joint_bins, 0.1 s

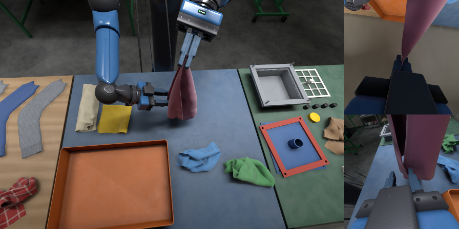R joints -6 10 70 64 -91 -102, 441 22 162, -18 88 -44, 98 20 1, 36. L joints -24 -12 141 -5 -68 -167, 477 56 411, 83 -29 -47, 26 96 -14, 6. Torso joints 840. Base. Camera 738 10 704, -39 5 -92, 0 100 6

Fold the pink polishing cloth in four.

128 128 127 128 128 128 97 128 128 128 128 128 128 14 128 128 128 128
